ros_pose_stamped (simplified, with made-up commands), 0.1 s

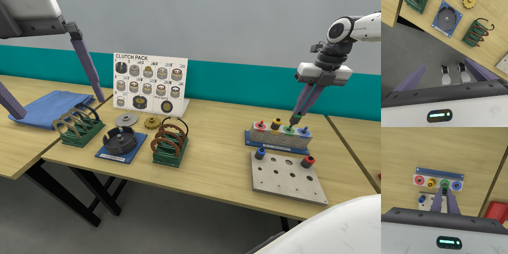R 394 -604 182, 0 0 -100, -62 -78 0, 14. L 493 87 350, 0 0 -100, 0 -100 0, 128. Base. Camera 146 -36 516, 68 -32 -66, -43 -91 0
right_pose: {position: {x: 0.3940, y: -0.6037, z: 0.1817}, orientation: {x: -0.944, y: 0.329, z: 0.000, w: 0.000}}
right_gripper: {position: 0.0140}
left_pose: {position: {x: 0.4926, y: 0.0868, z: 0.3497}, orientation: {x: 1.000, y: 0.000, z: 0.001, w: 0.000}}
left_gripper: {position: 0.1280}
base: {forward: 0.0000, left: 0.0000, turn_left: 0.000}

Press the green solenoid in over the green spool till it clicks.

right_pose: {position: {x: 0.3944, y: -0.6039, z: 0.1673}, orientation: {x: -0.944, y: 0.329, z: -0.001, w: 0.001}}
right_gripper: {position: 0.0000}
left_pose: {position: {x: 0.4926, y: 0.0868, z: 0.3496}, orientation: {x: 1.000, y: 0.000, z: 0.001, w: 0.000}}
base: {forward: 0.0001, left: 0.0000, turn_left: 0.001}
